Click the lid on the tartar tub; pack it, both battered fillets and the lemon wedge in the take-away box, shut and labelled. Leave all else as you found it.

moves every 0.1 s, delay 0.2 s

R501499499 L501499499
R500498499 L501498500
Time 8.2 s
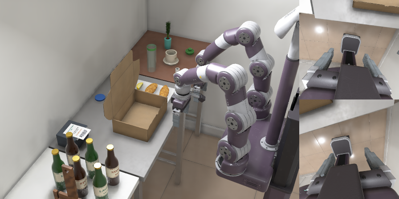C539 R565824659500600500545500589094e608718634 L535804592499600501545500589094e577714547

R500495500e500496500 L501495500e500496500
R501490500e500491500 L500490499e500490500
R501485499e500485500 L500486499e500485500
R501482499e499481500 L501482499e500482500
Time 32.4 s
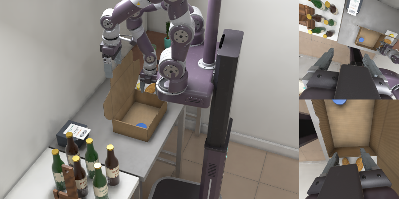C539 R501828676500600499403500525070e483704681 L463736592499600501528499596094e523645585

R528510545501497500500e521516572
R530511539501497500500e529516566
R529511533502497500500e534515556 Le499499500
R524509525502498500500
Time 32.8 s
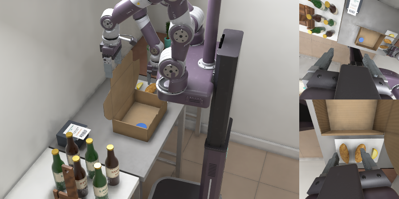C539 R511832696500600499402500521070e492710712 L463736593499600501528499596094e523645585

R518507517501498500500
R509504509
R503501503
hold
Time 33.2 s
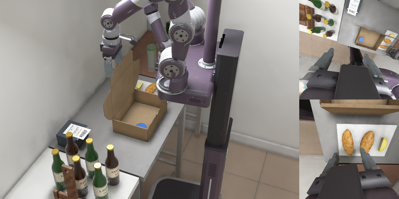C539 R520835706499600499401500517070e503714725 L463736593499600501528499596094e523645585

hold
hold
hold
R500508498500503500497
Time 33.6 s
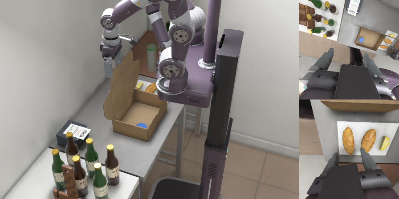C539 R520835706500600500401500517070e503714725 L463736593499600501528499596094e523645585

R499517495500505500500
R499524493500507500500
R499527493501507500500
R500528495501505500500
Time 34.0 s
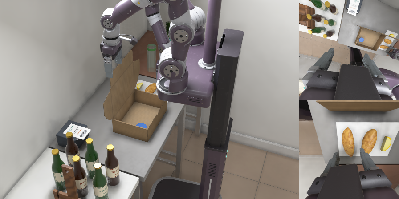C539 R520840705500600500402500522067e501721724 L463736593499600501528500596094e523645585

R501524497
R501518499
R501512500
R501509500
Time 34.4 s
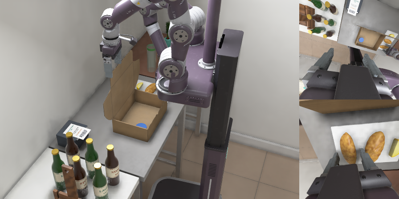C539 R520853703500600501404500528067e499732722 L463736593499600501528499596094e523645585

R500507499
hold
hold
hold
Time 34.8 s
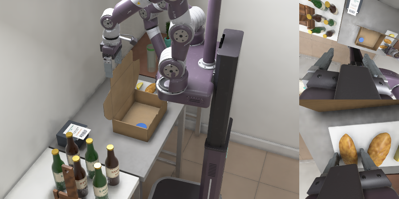C539 R520855703500600501404499528067e500734721 L463736593499600501528500596094e523644585

R500500500500500500496
hold
R500499500
R500499499500500500496
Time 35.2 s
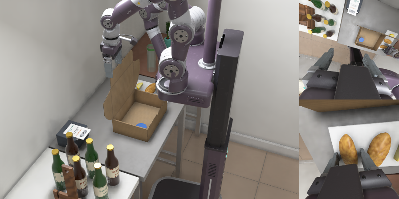C539 R520855703499600500404499528062e500734722 L463736593499600501528500596094e523645585

hold
R501499500500500500496
hold
R501499500500500500496
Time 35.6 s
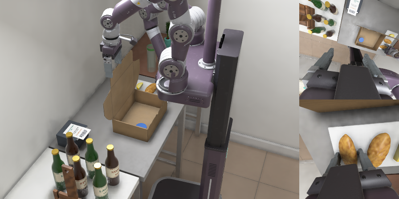C539 R520855703500600500404499528054e500734722 L463736593499600501528500596094e523645585

hold
R500500499500500500496
hold
R500500499500500500496
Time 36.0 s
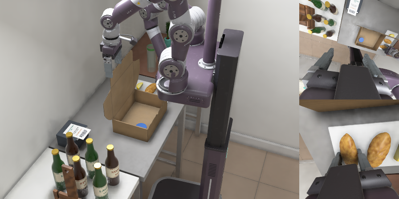C539 R520855703500600500404500528049e500734722 L463736593499600501528500596094e523644585

hold
R501500500500500500496
hold
R501500500500500500506
hold
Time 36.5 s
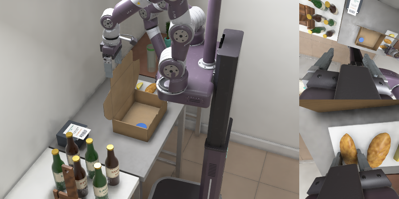C539 R520855703500600500404500528047e500734722 L463736593499600501528500596094e523645585

hold
R500489499
R500477499500501500500
R499469499500506500500
R497465498500512500500
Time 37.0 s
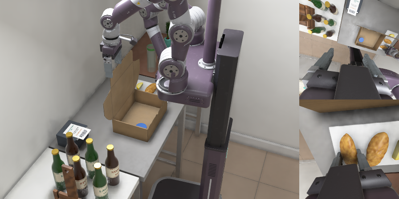C539 R519851703500600500404500528047e499730722 L463736593499600501528500596094e523645585

R495464496500516500500
R493467493500518500500
R489472489500519500500
R484478484500519499500
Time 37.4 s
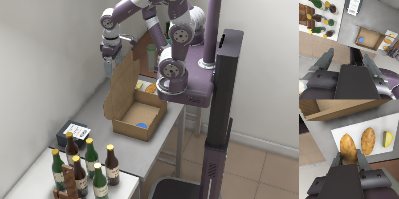C539 R517836702499600501412499548047e497715718 L463736593499600501528500596094e523645585

R480484479499519500500
R478488475499519500500
R479491472499519500500
R480494469500519500500
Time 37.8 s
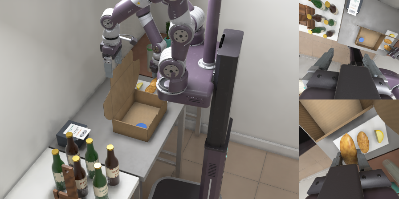C539 R509829694500600501429500570047e488706702 L463736593499600501528500596094e523645585

R482496468500519501500
R484497467499519501500
R485497466499519501500
R486498466499519500500
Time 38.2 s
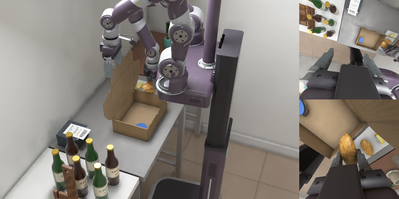C539 R501827680500600501451499587047e483703681 L463736592499600501528500596094e523645585

R486498466499519500500
R486498466499519500500
R486499466499519500500
R486499466499519501500
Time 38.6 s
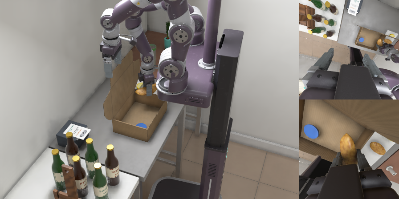C539 R495826666500600501477499597047e483701663 L463736592499600501528500596094e523645585

R487502469499519501500
R489506473499519500506
R492514480500519500500
R495522487500519500500
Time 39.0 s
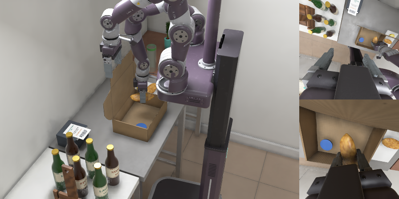C539 R490828652500600501504499600047e486701651 L463736592499600501528500596094e523645585

R498530494499519500500
R500534498499518501500
R501538500500514501500
R501538501500509501500
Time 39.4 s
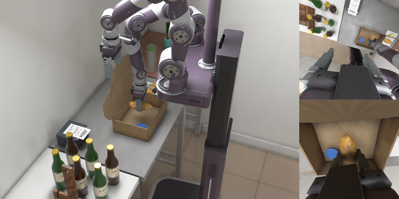C539 R488840648500600500531499595047e484713647 L463736592499600501528499596094e523645585

R501532501
R501523501
R501517501
R501514501
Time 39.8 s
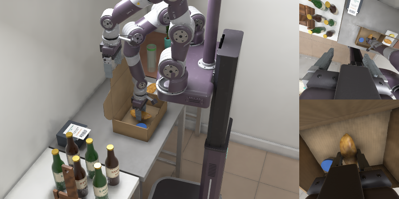C539 R488854648500600501539499592047e484727646 L463736592499600501528499596094e523645585

R501508500
R501502500
hold
hold
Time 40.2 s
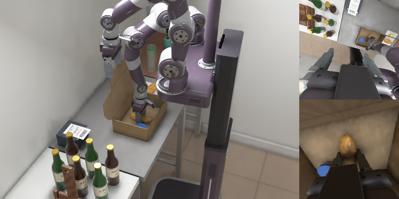C539 R488858648500600500539500592047e484731647 L463736592499600501528499596094e523644585

R501499500
hold
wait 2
R501500501500500500511
hold
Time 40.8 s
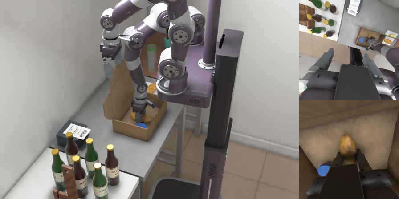C539 R488858648500600500539500592047e484731646 L463736592499600501528499596094e523645585

hold
hold
R501499500
R501492500
R501481501
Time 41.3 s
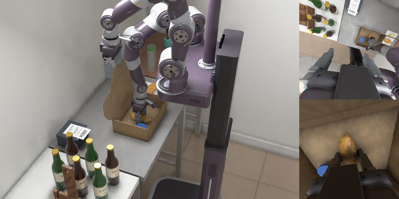C539 R488857648500600500539500592058e484731646 L463736592499600501528499596094e523645585

R500468501500496500500
R501459501500491500500
R501455502500486500500
R502456504500483500500
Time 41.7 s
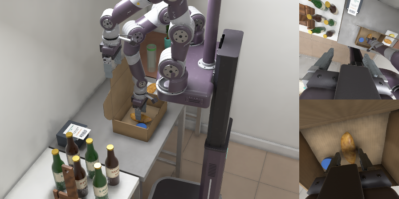C539 R488845649500600500533500594058e484719647 L463736592499600501528499596094e523645585

R505463511500481499500
R508473520500480499500
R512484531500481499500
R515493540500481500500
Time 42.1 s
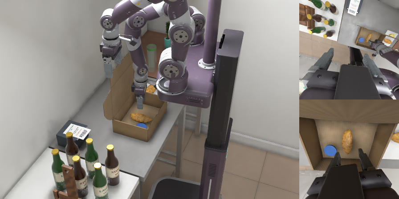C539 R489830653500600500507500600058e485703652 L463736592499600501528499596094e523645585

R517498544500481500500
R518500545501481500500
R518500545501481500500
R518500545501480500500
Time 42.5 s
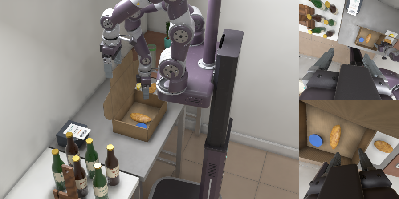C539 R496828671500600499479501598058e483703670 L463736592499600501528499596094e523645585

R518500545501480500500
R517501545501481500500
R518501544501481500500
R518501544501481500500
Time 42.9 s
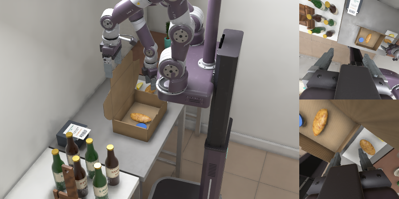C539 R502829690500600499452501588058e486704696 L463736592499600501528499596094e523645585

R516501544501481500500
R513502541501481500500
R503506532502481500500
R491511522502482499500
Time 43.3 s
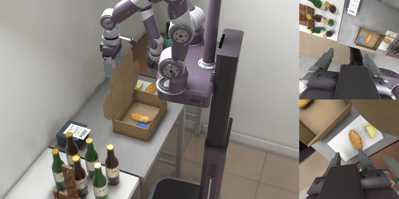C539 R509830710499600499427500569058e498704718 L463736593499600501528499596094e523645585

R484513510501485499500
R481511502501488500500
R487507499501493500500
R495503499
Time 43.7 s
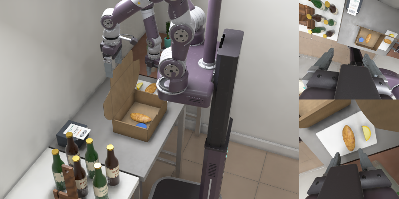C539 R502835714500600500415500552058e496708719 L463736593499600501528500596094e523645585

hold
R502499500500500501500
hold
hold
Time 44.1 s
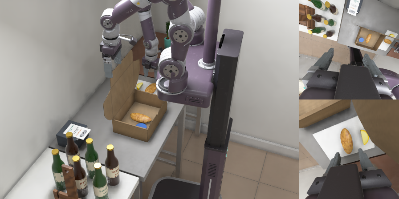C539 R502835714500600500414500552058e495709719 L463736593499600501528500596094e523645585

R501508498500501500510
R502517497500503500500
R503524497500504500500
R503528497500504500500
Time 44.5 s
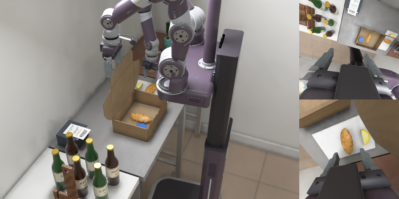C539 R502839713500600500415500553068e495713719 L463736593499600501528499596094e523645585

R502528497
R501524498
R501517499
R501512500
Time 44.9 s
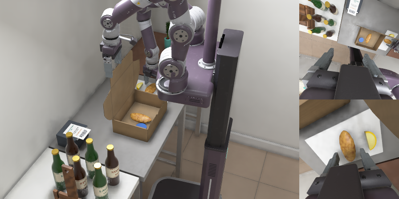C539 R502851713500600500417500556068e494725719 L463736593499600501528500596094e523645585

R501508500
R501506499
R500503500
hold
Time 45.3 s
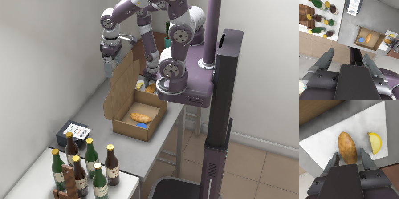C539 R503855713500600500417500556067e494729719 L463736593499600501528500596094e523644585

hold
R501501500
R501501500500501500496
R501500500
R500499500500500500496
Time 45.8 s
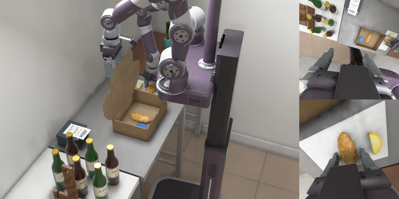C539 R503855713499600500417499556067e495729719 L463736592499600501528499596094e523644585

hold
R501499499500500500496
hold
R501499499500500500496
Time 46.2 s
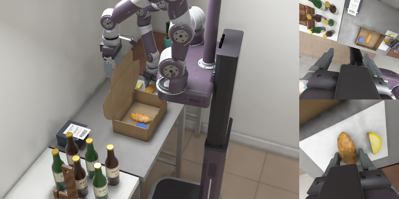C539 R502855713499600500417499556056e495729719 L463736593499600501528500596094e523645585

hold
R500499500500500500496
hold
R501499500500500500496
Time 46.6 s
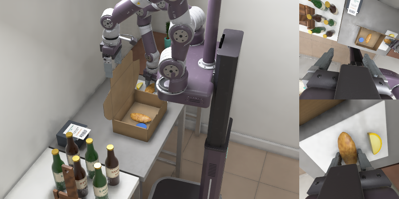C539 R503855713500600500417500556049e494729719 L463736593499600501528500596094e523645585

hold
R501497499
R501488499500500500496
R501478499500501500500
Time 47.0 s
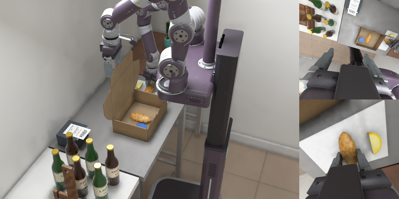C539 R503855713500600500417500556047e495729719 L463736593499600501528500596094e523645585

R501469499500505500506
R501462499500510500500
R503459500500515500500
R507460501500517499506
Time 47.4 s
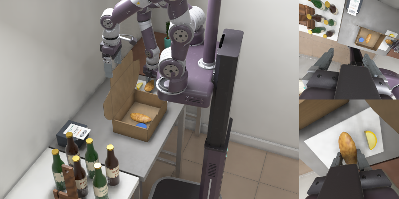C539 R503845713499600500420499561046e495717719 L463736593499600501528500596094e523645585

R516468502500518499500
R523479500499519500500
R516488486500519500500
R503493470500519500500
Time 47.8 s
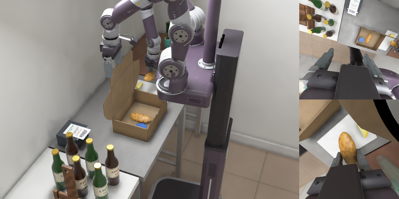C539 R508829713499600500441500581046e500704721 L463736592499600501528499596094e523645585

R493496460500519499500
R489497456500518500500
R487497455500518500500e472502447
R488497455499518501500e476500445 Le498498500
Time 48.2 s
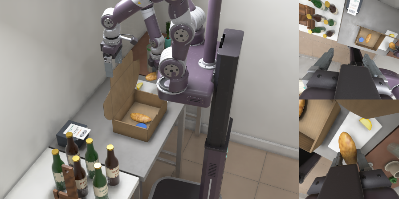C539 R508828701500600501462499593046e491703706 L463736593499600500528500596094e523645585

R489498456499519501500
R489498456499519501500
R488498456498518501500
R489501458498518501500
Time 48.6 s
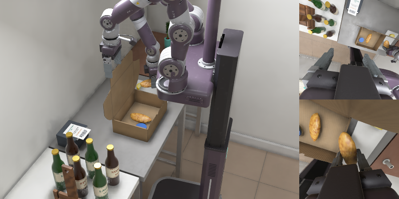C539 R502827682500600502489498599046e484702680 L463736592499600501528500596094e523644585

R491510466499519500500
R493520476499519500500
R496531487499518500500
R499539495499517501500
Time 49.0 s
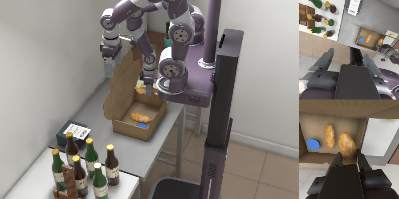C539 R498831665500600501520499598046e483706662 L463736592499600501528500596094e523644585

R500542499499513501500
R500540500499508501500
R501532501
R501523501500501501500
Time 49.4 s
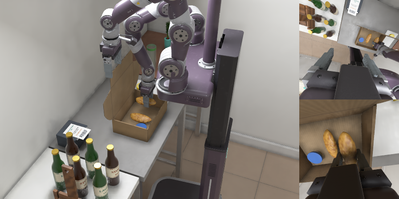C539 R497846663500600500537500593046e482723660 L463736592499600501528499596094e523644585

R501517500
R501514500
R501508500
R500502500500500500500
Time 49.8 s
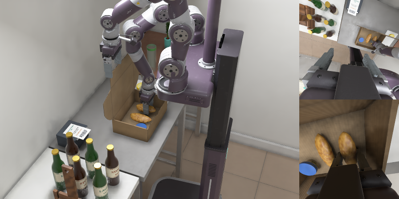C539 R497856664500600500539500592046e482732660 L463736592499600501528499596094e523644585

hold
hold
R501499500500500500511
hold
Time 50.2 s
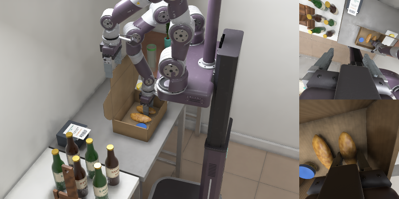C539 R497858664500600500539500592046e482733660 L463736592499600501528499596094e523644585

hold
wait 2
R501500501
R501498501
R501489500
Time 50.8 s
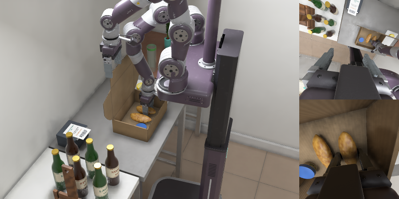C539 R497858664500600500539500592057e482733660 L463736592499600501528499596094e523644585

R501478500500499500500
R501467500500495500500
R500460500500490501500
R501458501499486501500
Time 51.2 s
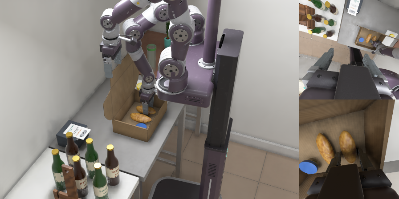C539 R497849664500600500537500593057e482724660 L463736592499600501528499596094e523644585

R502460503499483501500
R503466509500482501500
R505474516500481501500
R508484525500481501500
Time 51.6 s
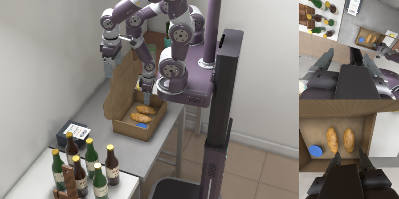C539 R498833665498600499514501599057e483708663 L463736592499600501528499596094e523644585

R510492533499481501500
R512497538499482501500
R512499541500482501500
R512500541500482501500
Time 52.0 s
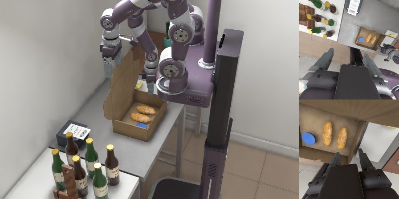C539 R501828678496600497487503599057e484704682 L463736592499600501528499596094e523644585

R512501541500482501500
R513501540501481502500
R512501540501481502500
R508501538501482501500
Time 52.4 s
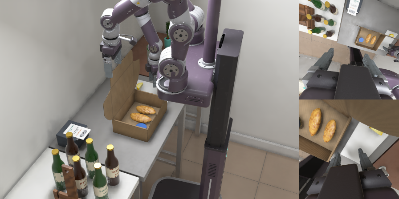C539 R506829695495600495461503592057e493705707 L463736593499600501528499596094e523644585

R503502536500482501500
R496503531500482501500
R488504528501482501500
R479505522501482501500
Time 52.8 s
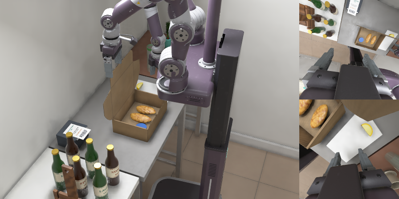C539 R507830710494600493438502578057e503704722 L463736593499600501528499596094e523644585

R472507518500482501500
R467508514500482501500
R465508511500483501500
R470506508500486502500
